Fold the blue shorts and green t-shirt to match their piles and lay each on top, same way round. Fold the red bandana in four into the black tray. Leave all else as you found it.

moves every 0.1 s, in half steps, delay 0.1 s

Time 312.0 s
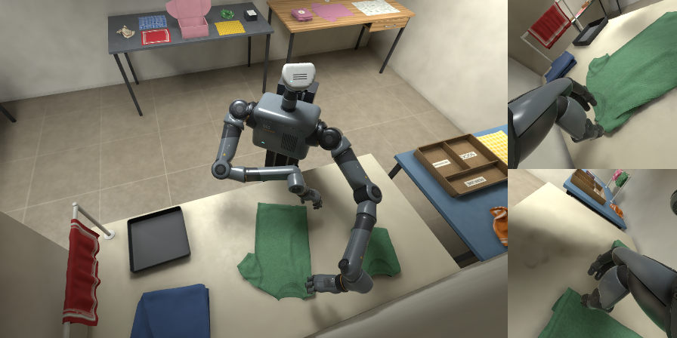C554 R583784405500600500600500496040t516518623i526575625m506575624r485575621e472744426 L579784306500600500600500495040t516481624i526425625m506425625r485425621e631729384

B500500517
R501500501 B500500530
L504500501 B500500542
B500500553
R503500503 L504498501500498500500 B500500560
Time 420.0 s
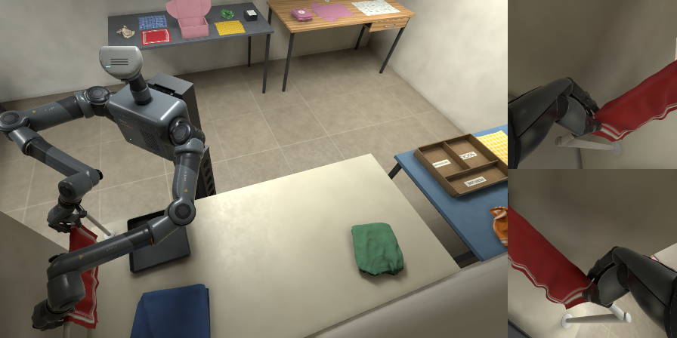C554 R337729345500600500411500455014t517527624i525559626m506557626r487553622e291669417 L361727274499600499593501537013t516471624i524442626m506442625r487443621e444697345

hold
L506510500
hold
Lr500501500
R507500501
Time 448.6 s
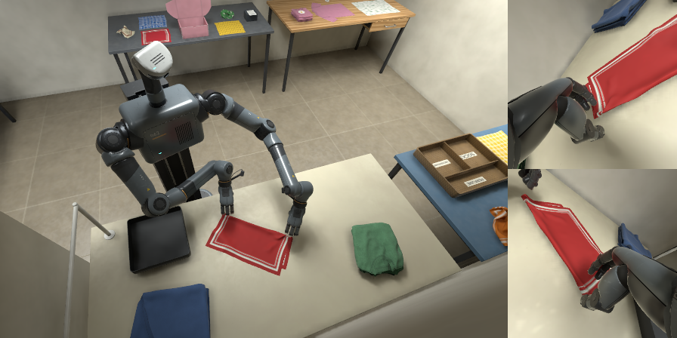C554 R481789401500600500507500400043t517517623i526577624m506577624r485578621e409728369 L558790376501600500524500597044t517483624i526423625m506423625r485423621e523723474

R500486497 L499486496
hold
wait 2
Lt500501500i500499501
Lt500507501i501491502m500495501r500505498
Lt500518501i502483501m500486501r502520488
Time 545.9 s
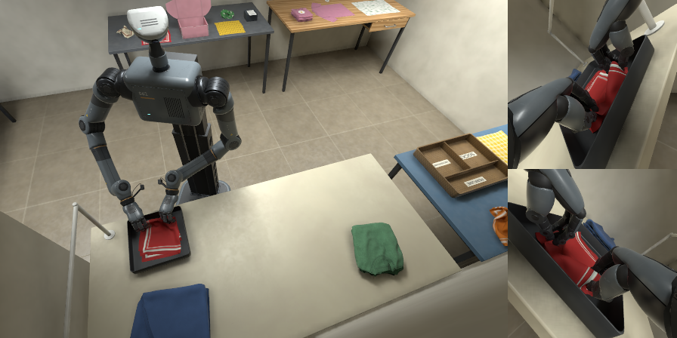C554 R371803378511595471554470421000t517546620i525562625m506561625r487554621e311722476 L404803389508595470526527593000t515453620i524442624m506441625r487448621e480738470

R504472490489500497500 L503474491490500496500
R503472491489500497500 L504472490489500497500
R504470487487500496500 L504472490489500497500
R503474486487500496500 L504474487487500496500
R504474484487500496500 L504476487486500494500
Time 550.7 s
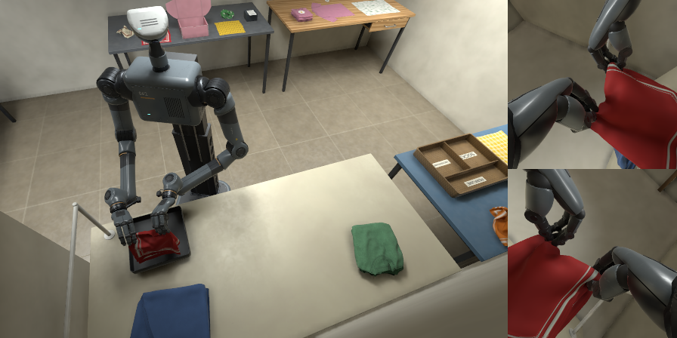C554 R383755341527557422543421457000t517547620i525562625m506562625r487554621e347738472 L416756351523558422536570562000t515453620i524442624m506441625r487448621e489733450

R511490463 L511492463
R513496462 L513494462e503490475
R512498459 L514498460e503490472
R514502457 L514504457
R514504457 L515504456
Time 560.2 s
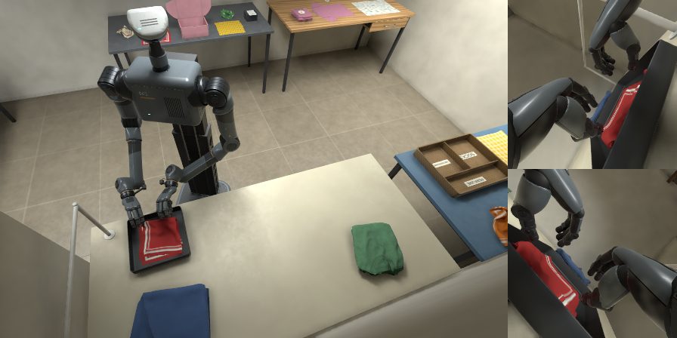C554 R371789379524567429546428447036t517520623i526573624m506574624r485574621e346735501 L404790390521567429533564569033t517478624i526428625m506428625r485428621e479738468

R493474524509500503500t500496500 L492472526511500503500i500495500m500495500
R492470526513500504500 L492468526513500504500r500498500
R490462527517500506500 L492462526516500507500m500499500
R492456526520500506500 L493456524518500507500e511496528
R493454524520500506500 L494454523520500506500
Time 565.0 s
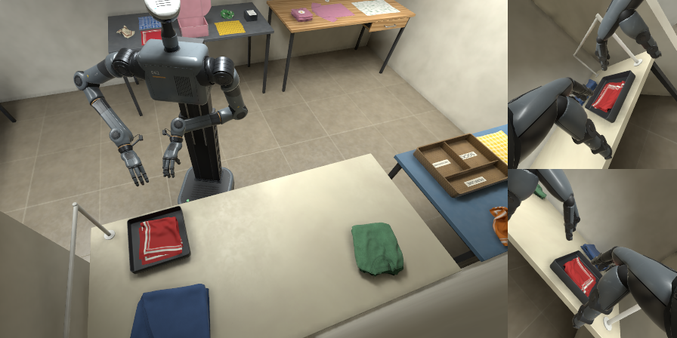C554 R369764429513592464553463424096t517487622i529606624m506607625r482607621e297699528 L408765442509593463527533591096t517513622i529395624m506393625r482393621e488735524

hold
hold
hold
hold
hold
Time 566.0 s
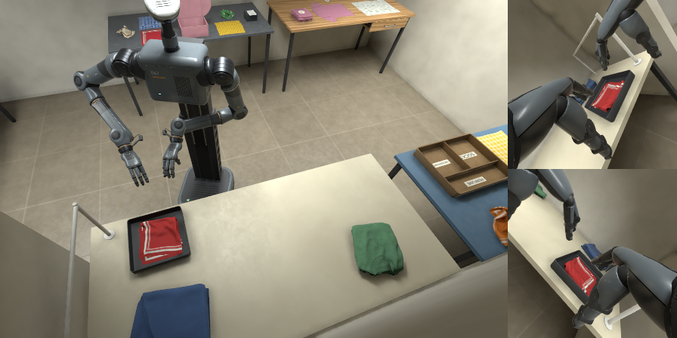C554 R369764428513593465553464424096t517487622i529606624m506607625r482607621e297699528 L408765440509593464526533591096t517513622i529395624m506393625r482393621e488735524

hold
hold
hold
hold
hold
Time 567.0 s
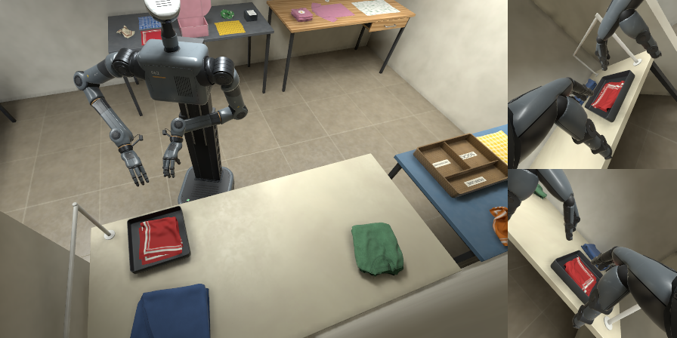C554 R369764428513593465553464424096t517487622i529606624m506607625r482607621e297699528 L408765441509593464526533591096t517513622i529395624m506393625r482393621e488735524

hold
hold
hold
hold
hold
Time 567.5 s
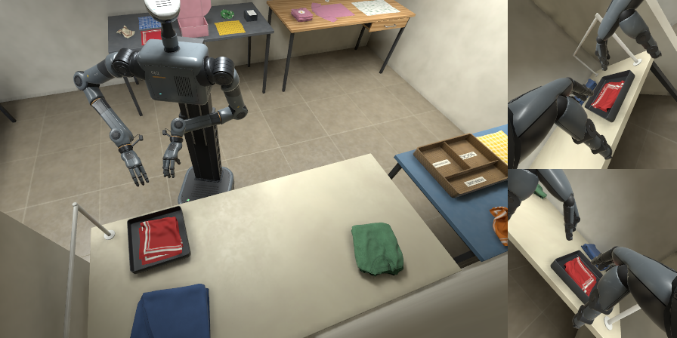C554 R369764428513593465553464424096t517487622i529606624m506607625r482607621e297699528 L408765441509593464526533591096t517513622i529395624m506393625r482393621e488735524

done
